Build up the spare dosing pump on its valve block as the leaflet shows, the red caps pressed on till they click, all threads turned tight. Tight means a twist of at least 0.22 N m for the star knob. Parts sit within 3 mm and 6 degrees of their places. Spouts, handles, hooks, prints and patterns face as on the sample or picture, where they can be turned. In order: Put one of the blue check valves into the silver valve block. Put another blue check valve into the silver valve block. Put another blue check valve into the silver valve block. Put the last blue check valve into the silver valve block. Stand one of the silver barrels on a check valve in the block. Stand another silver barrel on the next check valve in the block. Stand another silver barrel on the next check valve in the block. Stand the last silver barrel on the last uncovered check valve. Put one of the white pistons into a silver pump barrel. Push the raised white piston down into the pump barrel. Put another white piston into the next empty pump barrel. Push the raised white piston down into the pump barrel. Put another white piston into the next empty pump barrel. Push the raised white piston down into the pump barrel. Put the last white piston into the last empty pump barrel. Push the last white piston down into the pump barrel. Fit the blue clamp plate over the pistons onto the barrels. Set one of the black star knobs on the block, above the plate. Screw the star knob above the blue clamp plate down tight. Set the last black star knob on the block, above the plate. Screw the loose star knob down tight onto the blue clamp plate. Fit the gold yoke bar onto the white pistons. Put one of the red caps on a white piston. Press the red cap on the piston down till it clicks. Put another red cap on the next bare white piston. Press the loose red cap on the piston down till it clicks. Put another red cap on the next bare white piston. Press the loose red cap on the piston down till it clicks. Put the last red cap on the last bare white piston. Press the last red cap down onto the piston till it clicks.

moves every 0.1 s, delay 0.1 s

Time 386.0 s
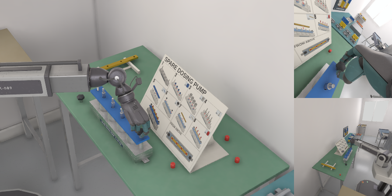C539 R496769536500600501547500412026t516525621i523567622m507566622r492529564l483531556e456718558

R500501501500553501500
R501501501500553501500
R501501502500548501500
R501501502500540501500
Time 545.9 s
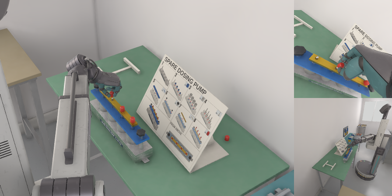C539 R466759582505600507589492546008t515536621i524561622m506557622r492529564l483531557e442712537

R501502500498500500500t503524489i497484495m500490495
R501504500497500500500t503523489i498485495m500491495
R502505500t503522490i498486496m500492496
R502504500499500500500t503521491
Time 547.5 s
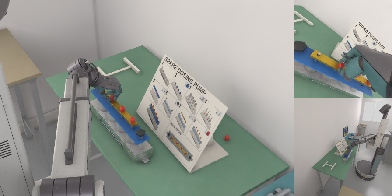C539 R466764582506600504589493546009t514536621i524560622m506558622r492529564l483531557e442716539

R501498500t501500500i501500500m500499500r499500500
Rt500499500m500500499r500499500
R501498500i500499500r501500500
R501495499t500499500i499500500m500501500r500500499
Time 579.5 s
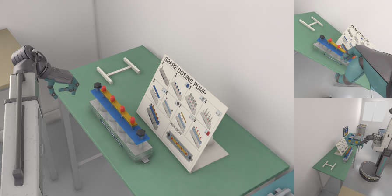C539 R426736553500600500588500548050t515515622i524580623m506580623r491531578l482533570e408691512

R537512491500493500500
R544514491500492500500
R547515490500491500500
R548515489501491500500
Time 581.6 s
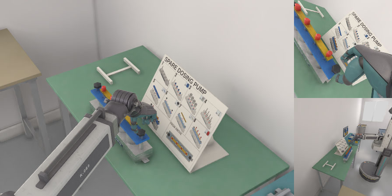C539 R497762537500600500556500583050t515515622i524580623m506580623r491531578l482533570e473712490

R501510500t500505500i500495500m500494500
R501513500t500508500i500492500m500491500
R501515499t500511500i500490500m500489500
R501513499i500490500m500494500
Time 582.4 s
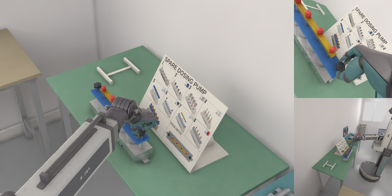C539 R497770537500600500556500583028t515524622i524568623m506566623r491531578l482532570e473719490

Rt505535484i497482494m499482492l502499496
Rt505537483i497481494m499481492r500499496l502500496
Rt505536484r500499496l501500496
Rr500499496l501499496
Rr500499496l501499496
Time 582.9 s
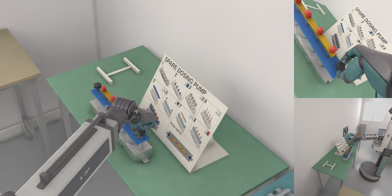C539 R497770537500600500556500583026t514525622i523567623m505565623r492529573l483532563e473719490

R502501500500501500500t505533486i499483495m500483493r500499496l501500496
R502501500500507500500t505531488i499484496m500484494r500499496l500500497
R502500500500514500500t504530488m500485494r500499496l500500498
R501501500500518500500t505529489i497486497r500500496l500500498
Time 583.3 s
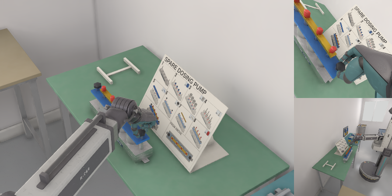C539 R497770537500600500562500579026t513525622i525566623m506566623r492528568l484531559e471718491

R502501500500519500500t506527490i497487497m499485494
R502501499500519500500t509524491i498489497m499486494r500500497
R502501499500519500500t511523493i498491498m499487495r500500497
R502501498500520500500t513521494i498493498m499488496
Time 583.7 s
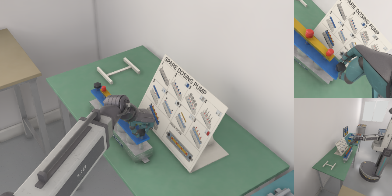C539 R497770537500600500580500560026t508525621i525564623m507567623r492528565l484531557e467719495

R502500499500519500500t514521493m499487495
R502500500500512500500t515520494i497491498r500501498
R501500500t516521494
Rt517525491i497488497m498487495
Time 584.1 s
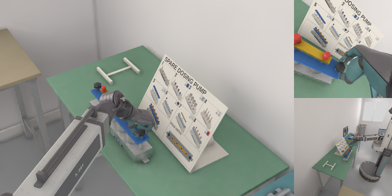C539 R497770536500600500591500542025t507525621i525566623m507565623r492528565l484531556e465719498

Rt517525491i498487497
R500500502500502500500t517530488i498484496m499486494l500500501
R500500502500505500500t518543477i497476492m500480490l500500502
R500501502500509501500t518546473i496474490m499478488l500500501
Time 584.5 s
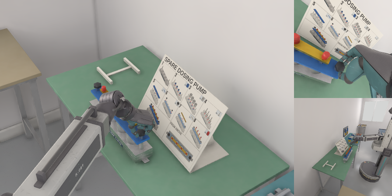C539 R498770536500600500591500540024t509526621i525566623m506564622r493529564l483531556e464719498

R500501502500511501500t519546472i495474490m498477488
R499500503500511500500t519546472m494476487
R499500503500510500500t520545473
R500500503500509500500t522542476m500482491
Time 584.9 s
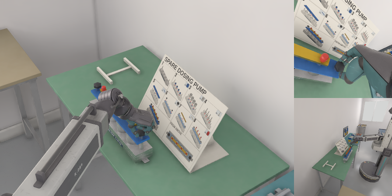C539 R498770536500600500596500527021t508528620i527565623m506562622r492529564l483531557e463719502

Rt522537481i494479493m499484493
Rt522532485i494482494m498487494
Rt520528488i494484495m497488494
Rt519524491i495486496m498490496
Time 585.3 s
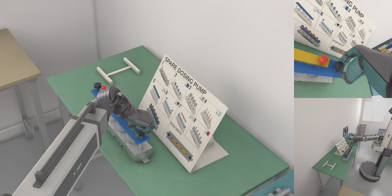C539 R498770536501600500598500522022t508527621i525565623m507562622r492529564l483531557e463719503

R500500504501500501500t514517495i497489497m499493497
R500500503501494501500t505506499i500496499m501498499r500500499
R500500503500488500500t500501500i501500500m501500500r500500501
R500500503500490500500t501500500i501500500m501501500r499500500
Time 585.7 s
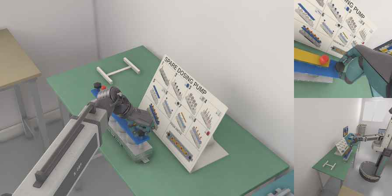C539 R497770536500600500597500526024t507525621i524566623m505563622r493529564l483531557e463719502

Ri501500500m501501500r500500499
Rt501500499i500501500m501501500r500500499
Rt502498499i500503500m501502500
Rt505495500i500507500m501506500r500500503l500500503
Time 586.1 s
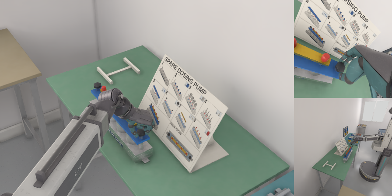C539 R497770536500600500594500534028t506523621i525568623m506566623r493529564l483531557e464719500

Rt508493500i499510500m500511499r500499505l500500505
Rt507493501i499511500m500513499r499501509l500501510
R501499499i499509500m500510500l500500506
R501494499i499505500m500504501
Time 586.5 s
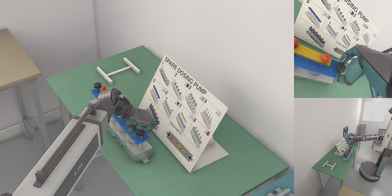C539 R497770537500600500594500534047t514516621i524579623m507578622r492529572l483531564e464719500

R501487499i499501500r500501503l500500502
R502477499i500499500r500501503l500501502
R501469499i500498500l500501502
R499464495r499501502l500501504
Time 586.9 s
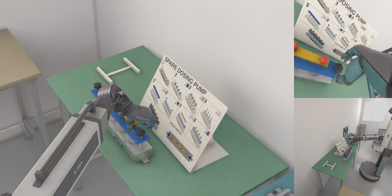C539 R497762537500600500594500534051t515515621i524581623m507580623r492530576l482531567e464711500

R497464491l500501504
R495470488l500501502
R495478487l500500502
R496485489l500500501
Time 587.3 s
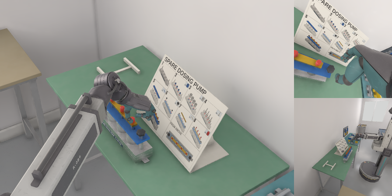C539 R495748533500600500594500534050t515515621i524580623m507580623r491531578l482532570e461700495

R497492492
R499496496
hold
hold
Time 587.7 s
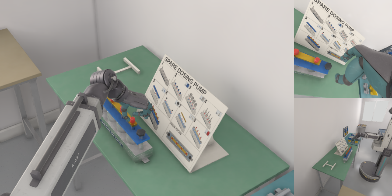C539 R494745530500600500594500534050t515515621i524580623m507580623r491531579l482532570e460699494

hold
hold
hold
hold
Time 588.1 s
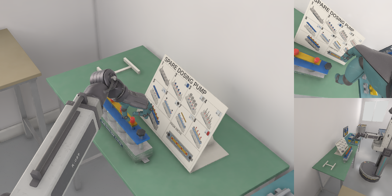C539 R494745530500600500594500534050t515515621i524580623m507580623r491531579l482532570e460699494

hold
hold
hold
hold
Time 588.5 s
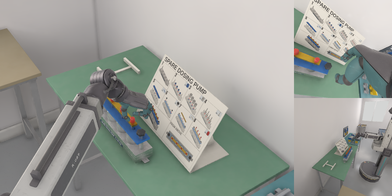C539 R494745530500600500594500534050t515515621i524580623m507580623r491531579l482532570e460699494

done
